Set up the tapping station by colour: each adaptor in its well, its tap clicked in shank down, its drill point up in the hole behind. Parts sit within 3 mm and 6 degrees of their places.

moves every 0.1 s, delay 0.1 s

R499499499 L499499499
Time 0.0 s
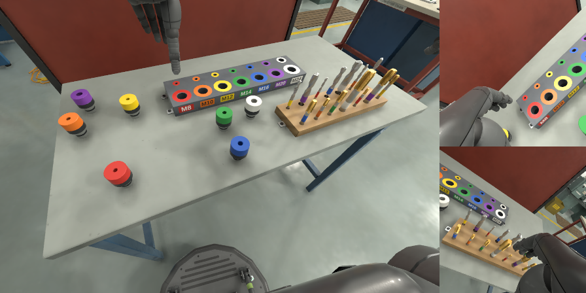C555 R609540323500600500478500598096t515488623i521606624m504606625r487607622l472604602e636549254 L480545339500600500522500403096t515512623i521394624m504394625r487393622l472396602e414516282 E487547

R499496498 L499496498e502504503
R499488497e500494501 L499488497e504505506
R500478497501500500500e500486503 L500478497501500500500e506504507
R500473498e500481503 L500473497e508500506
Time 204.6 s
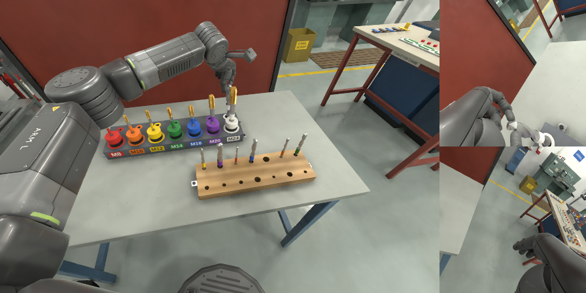C549 R640543283500600500518500598096t515488623i521606624m504606625r487607622l472604602e637551206 L507589398501600505467505406007t519469607i520439609m507455563r490457556l478458551e437549323 E511546

L499512499
L500516499500500501500
L500518499
L501515499
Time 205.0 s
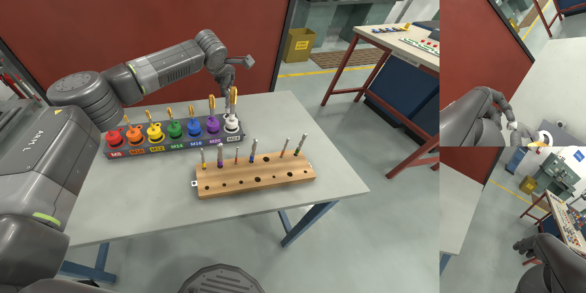C549 R640543283500600500518500598096t515488623i521606624m504606625r487607622l472604602e637551206 L507595398500600505467505406007t519469607i520439609m507455563r490457556l478458551e437552323 E511546

L500508499
L499502499500500500500
hold
hold
hold
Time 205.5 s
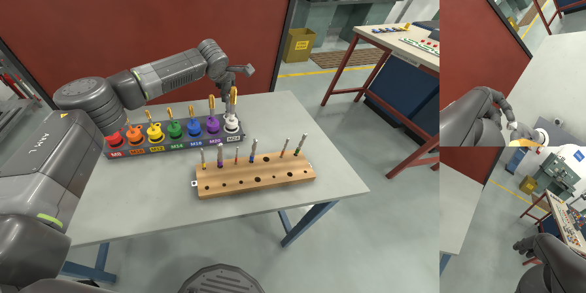C549 R640543283500600500518500598096t515488623i521606624m504606625r487607622l472604602e637551207 L508598398500600505467504406007t519469607i520439609m507455563r490457556l478458551e437554323 E511546

Lt501494497i500507497
L499498499t500500501i500501500
Lt500501500i500499500
L499497500t500502500i500498500
L499493500t500502499i500498499
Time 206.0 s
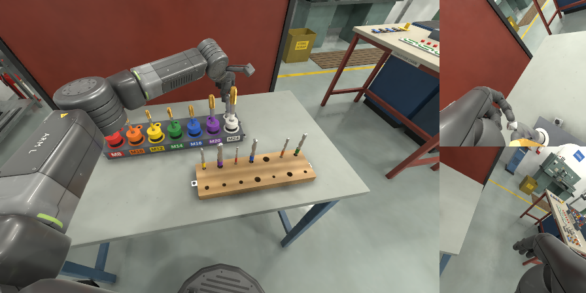C549 R640543283500600500518500598096t515488623i521606624m504606625r487607622l472604602e637551207 L508598398500600504467504406009t519471608i520437609m507455563r490457556l478458551e438554323 E511546

L499485500t500503500i500498500
L499471499t499507500i499493499m500501504r500501502l501501503
L499458498t498505499i498494499m500501506r500502506l500501503e503477500
L498449494500501500500t498501499i498496499m500500506r500501505l501502506e500473499
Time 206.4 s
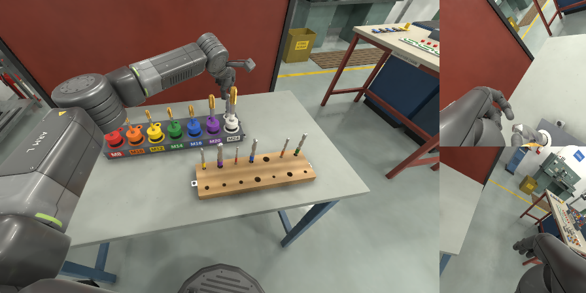C549 R640543283500600500518500598096t515488623i521606624m504606625r487607622l472604602e637551206 L508591398500600505467504406017t518476607i519432608m507456565r490458557l478459552e438549323 E511546

L498449487500502500500m499500506e496474498
L496460474500505500500i499500500m499500505r500500502l500500503e483482496
L494474462500508500500m500501504r500500502l500500502e471490494
L491491449500511500500r500500502e461498492
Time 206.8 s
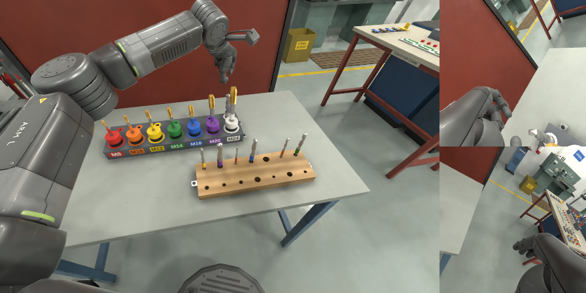C549 R640543283500600500518500598096t515488623i521606624m504606625r487607622l472604602e636551207 L507575392500600505463505407017t517476606i517430608m506456572r490459562l478460557e432542322 E511546

L491502441499513499500r500500502e458503490
L491508437499514499500r500500502l501500501
L491511435499514499500
L491511436499513499500r500501501
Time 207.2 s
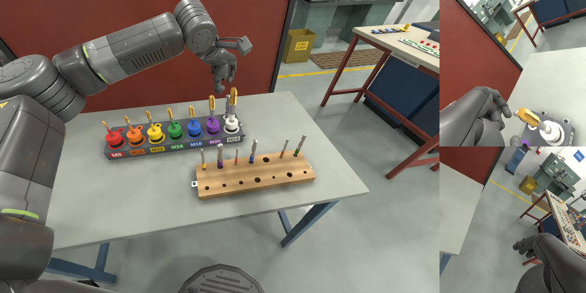C548 R640543283500600500518500598096t515488623i521606624m504606625r487607622l472604602e637551207 L504576371502600505448505415017t517475606i517430608m507457574r490459565l479461559e417544318 E511546

L492511437499513499500l500500501
L492514440499513500500r500501501e472506487
L493517446499512500500
L494527459499509500500
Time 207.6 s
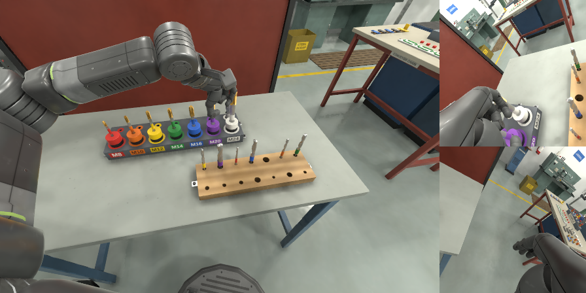C548 R640543283500600500518500598096t515488623i521606624m504606625r487607622l472604602e637551207 L502580347503600505435505425017t517475606i517430608m507457574r490460566l478461560e406547313 E511546

L496533475499506500500
L497533488
L499523496
L499512500
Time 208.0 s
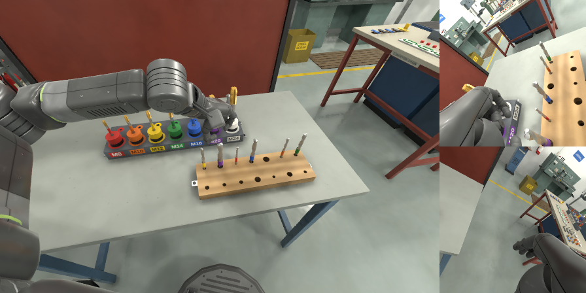C549 R640543283500600500518500598096t515488623i521606624m504606625r487607622l472604602e637551207 L501591338503600504429505429017t517475606i517430608m507457574r490460566l478461560e403552311 E511546

hold
hold
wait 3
L499500501
hold
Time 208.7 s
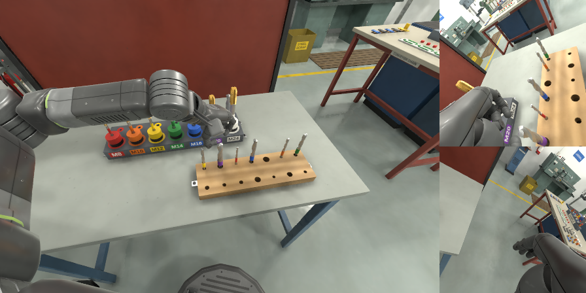C549 R640543283500600500518500598096t515488623i521606624m504606625r487607622l472604602e637551207 L501593338503600504429505429017t517475606i517430608m507457574r490460566l478461560e403553311 E511546

hold
hold
L499503500500500499500
L500507500
L499514500
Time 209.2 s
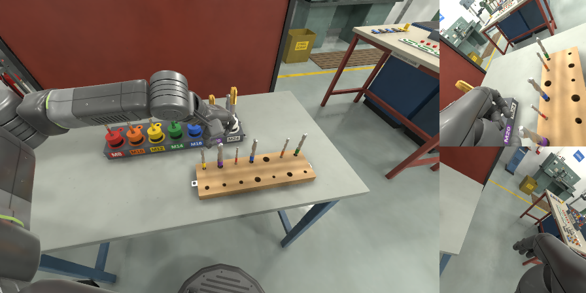C549 R640543283500600500518500598096t515488623i521606624m504606625r487607622l472604602e637551207 L501595338504600504429505429017t517475606i517430608m507457574r490460566l478461560e403554311 E511546

L499517500t500498500i500503500
L499517500t501495500i501505500
L499512500i501505500
L499506500i500505500
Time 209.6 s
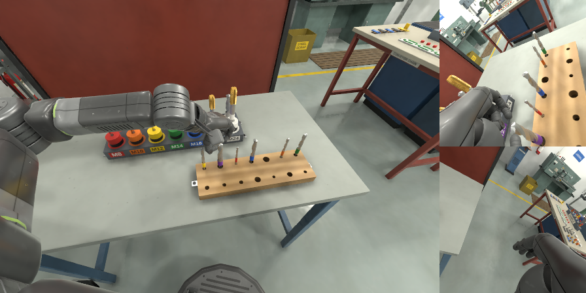C549 R640543283500600500518500598096t515488623i521606624m504606625r487607622l472604602e637551207 L501601338504600503429505429011t518472606i518434608m507457574r490460566l478461560e403557311 E511546

Li500505500
Lt500499500i501505500
Lt500498500i501505500
Lt500497500i501505500
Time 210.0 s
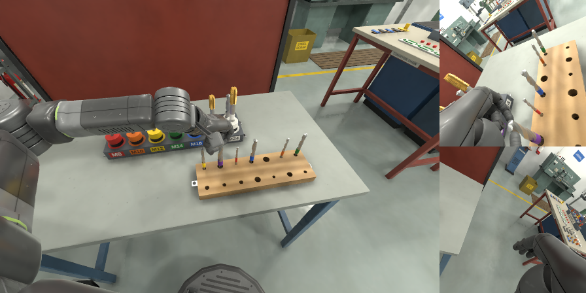C549 R640543283500600500518500598096t515488623i521606624m504606625r487607622l472604602e637551207 L501601338504600503429505429007t518470607i518440608m507457574r490460566l478461560e402558311 E511546

Lt500498499i500502499
Lt501494497i501506496m500500498r500500498l501500498
Lt501489494i502510493m500500497r500500497
Lt501489494i502511493m500500497l501500497
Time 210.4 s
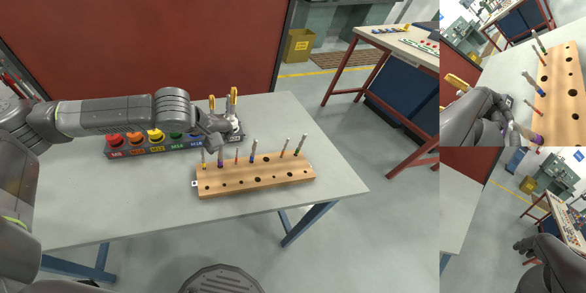C549 R640543283500600500518500598096t515488623i521606624m504606625r487607622l472604602e637551207 L501601338504600503429505429004t518468606i519441608m507457572r490460564l479461558e402558311 E511546

L499496500t501488494i502513493m500500497r500500497
L499491500m500500497r500500497l501500497
L499480500m500500497r500500497e500487501
L499469500m500500497r500500497l500500498e502481502
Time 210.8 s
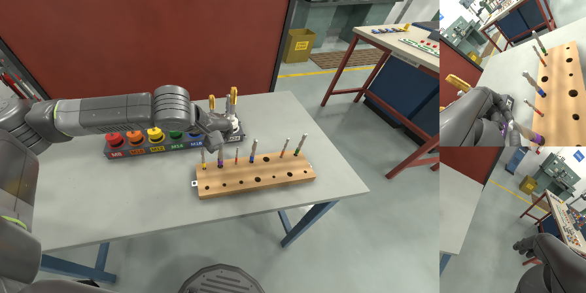C549 R640543283500600500518500598096t515488623i521606624m504606625r487607622l472604602e637551207 L501599338504600503429505429004t518468607i518441608m507457568r490460561l479461555e402556311 E511546

L498464504500499500500m500500497r500499497l500500498
L495468510500497500500
L490476521500493500500m500500497r500499498l500499498
L484483533500490500500
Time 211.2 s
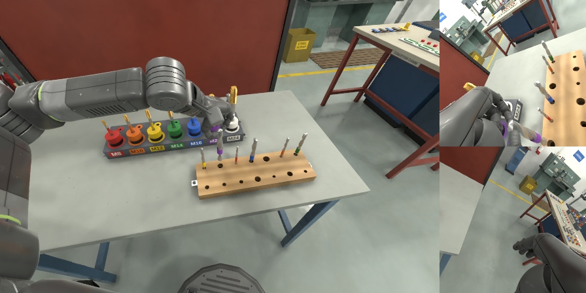C549 R640542283500600500518500598096t515488623i521606624m504606625r487607622l472604602e637551207 L499587341503600504432505427004t518468607i518441608m507457565r490459558l479460553e402549311 E511546

L479485543500487500500
L476485549500484499500m500499499r500499499l500499499
L475484551500483499500e503491501
L475484553500483500500
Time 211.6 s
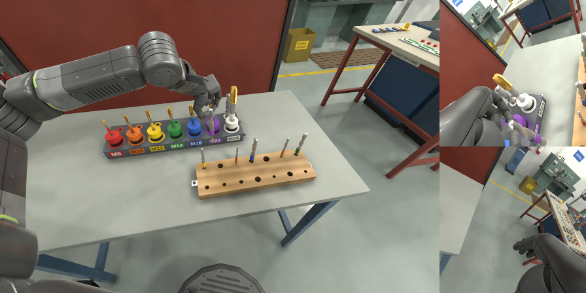C549 R640542283500600500518500598096t515488623i521606624m504606625r487607622l472604602e637551207 L491581359503600504448505415004t518468607i518441608m507456563r490459557l478459552e403548311 E511546

L478483554501483500500m500499500r499499499l500499499
L483484555501483500500
L494484555501484500500
L507487551500485501500
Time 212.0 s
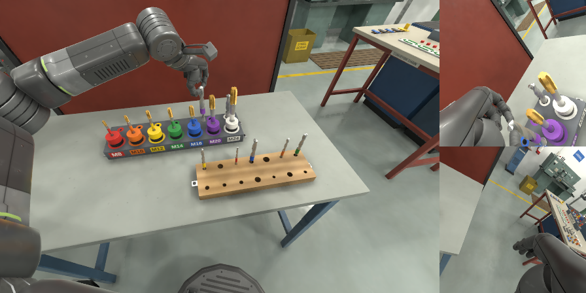C549 R640543283500600500518500598096t515488623i521606624m504606625r487607622l472604602e637551207 L485576380503600504468505405005t518468607i518441608m507455563r490458556l478458551e409545314 E511546

L515496543501488501500e540492516
L516509533501490500500
L510523521501494500500
L505533511
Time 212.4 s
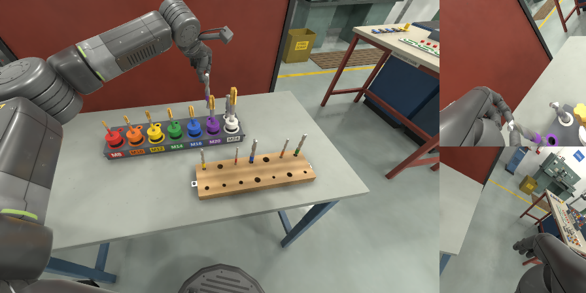C549 R640543283500600500518500598096t515488623i521606624m504606625r487607622l472604602e636551206 L490578394501600505481505402005t518468607i518441608m507455563r489458556l478458551e422544320 E511546

L501535504501499500500
L500526500
L499514499
hold
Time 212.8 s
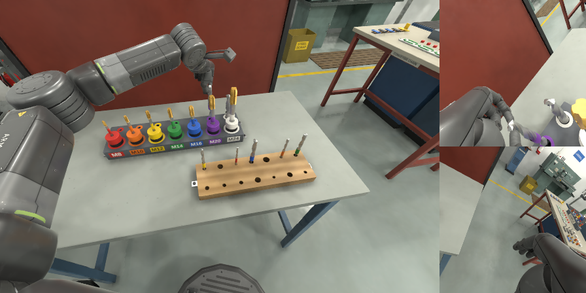C549 R640543283500600500518500598096t515488623i521606624m504606625r487607622l472604602e637551206 L491589395501600505482505402005t518468607i518441608m507455563r489458556l478458551e423550320 E511546

hold
hold
L499498499
hold
hold
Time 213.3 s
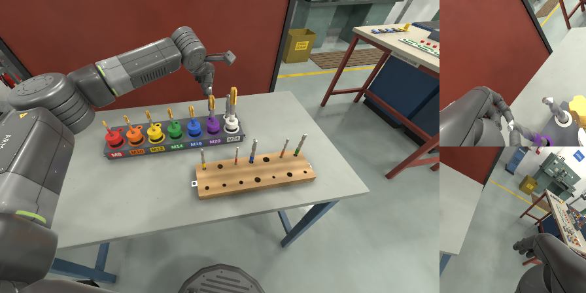C549 R640543283500600500518500598096t515488623i521606624m504606625r487607622l472604602e637551206 L491590395501600505482506402005t518468607i518441608m507455563r489458556l478458551e423550320 E511546

L499498498
hold
hold
hold
L498501498
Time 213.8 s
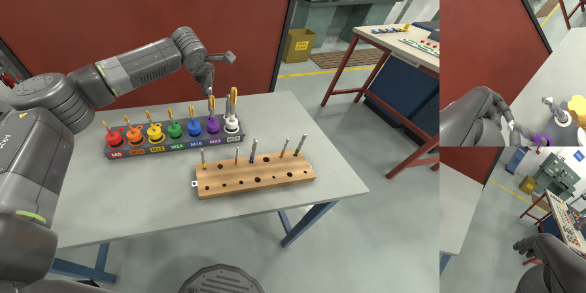C549 R640543283500600500518500598096t515488623i521606624m504606625r487607622l472604602e637551206 L491590395501600505482506402005t518468607i518441608m507455563r489458556l478458551e423550320 E511546

L498504498
L498507498
L498509499
L498513499
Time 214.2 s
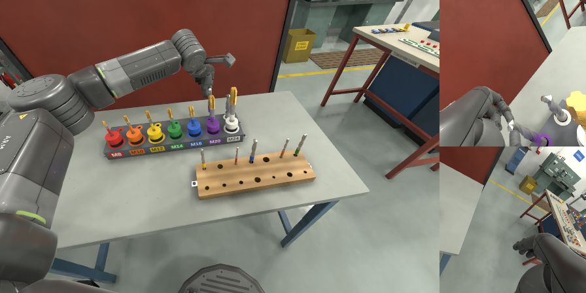C549 R640543283500600500518500598096t515488623i521606624m504606625r487607622l472604602e637551206 L490592395501600505482506402005t518468607i518441608m507455563r489458556l478458551e422552320 E511546

L498518500499500500500e500506500
L499518500e499506499
L499515500499500499500e500505500
L499508499
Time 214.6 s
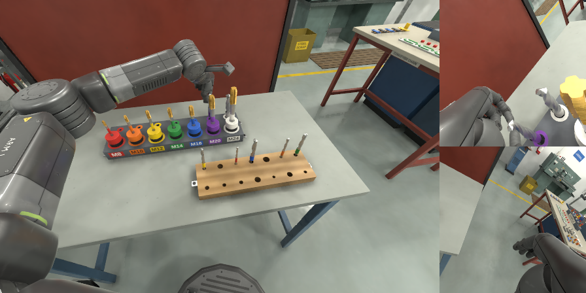C549 R640543283500600500518500598096t515488623i521606624m504606625r487607622l472604602e637551206 L490598395501600504481505402005t518468607i518441608m507455563r489458556l478458551e422554320 E511546

L498503499
hold
hold
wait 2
Lt500491496i502510495r500499500
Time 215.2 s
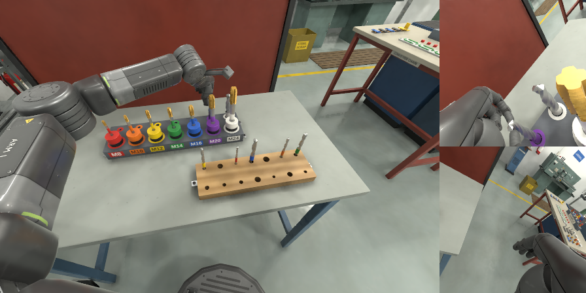C549 R640543283500600500518500598096t515488623i521606624m504606625r487607622l472604602e637551207 L490600395502600504481504402005t518468607i518441608m507455563r489458556l478458551e422554320 E511546

Lt500497499i501504499r500499500
Lt500501500i500499500r500501500
L499498500t500502500r500501500
L499493500t500502500i499498500
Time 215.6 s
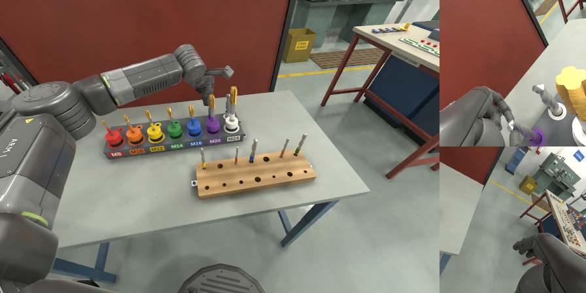C549 R640543283500600500518500598096t515488623i521606624m504606625r487607622l472604602e637551207 L490600395502600504481504402007t518469607i518439609m507455563r490458556l478458551e422554320 E511546

L499486500t500503500i499498500
L499474499t500506501i499493499m500501502r500500501l500501501
L499463498t499505500m500501505r500502503l501503503
L501453496t500502499m500502507r500501506l501502505
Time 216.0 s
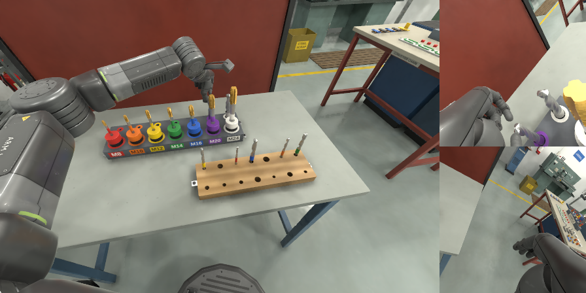C549 R640543283500600500518500598096t515488623i521606624m504606625r487607622l472604602e637551207 L490592395502600504482504402015t518475607i517433608m507456565r490459557l478459552e422551320 E511546

L504451492t500499499i500499500m500501507r500501504l501501503
L511456483500501500500m500500506l500500502e503478499
L519466472500503500500r500500502l500500503e503479499
L526481461500504500500
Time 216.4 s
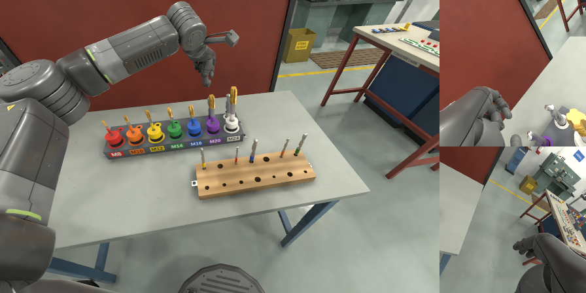C549 R640543283500600500518500598096t515488623i521606624m504606625r487607622l472604602e637551207 L494575389502600504480505402014t518474606i517432608m507457573r490460562l478461556e423543320 E511546

L531492454500504501500r500500502
L532501451500504501500r500500502l501500502
L533502450500504500500r500500502
L533503450500504500500m500500501r500500502
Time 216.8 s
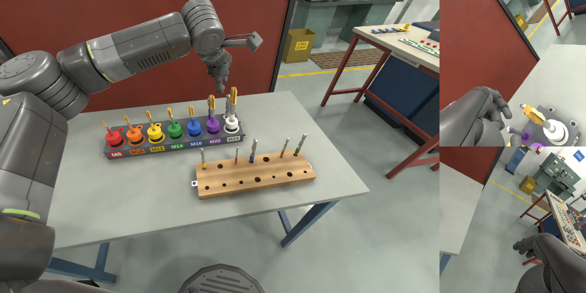C549 R640543283500600500518500598096t515488623i521606624m504606625r487607622l472604602e637551207 L506574372501600505475505403014t518474606i517432608m507456574r490460564l479461559e425541320 E511546

L534504450500504500500e519495504
L533505451500504500500r500500501
L532508452499504500500
L528516458499503500500
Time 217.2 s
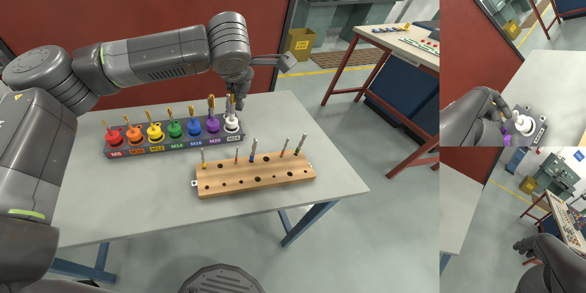C549 R640543283500600500518500598096t515488623i521606624m504606625r487607622l472604602e637551207 L519576353502600505470505405014t518474606i517432608m507456574r490460566l479461559e432540322 E511546

L523527465499503500500
L514536477
L507537488e509516502
L502530496
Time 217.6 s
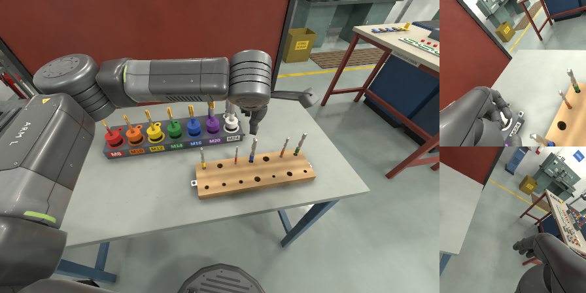C549 R640543283500600500518500598096t515488623i521606624m504606625r487607622l472604602e636551207 L526589343502600504468505405014t518474606i517432608m507456574r490460566l479461559e437545323 E511546

L500520498
L499511499
hold
hold
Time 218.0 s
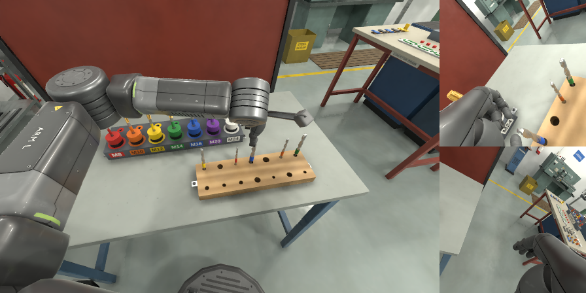C548 R640543283500600500518500598096t515488623i521606624m504606625r487607622l472604602e637551207 L527595342502600504468504406014t518474606i517432608m507456574r490460566l479461559e438549323 E511546

hold
hold
hold
L499499501
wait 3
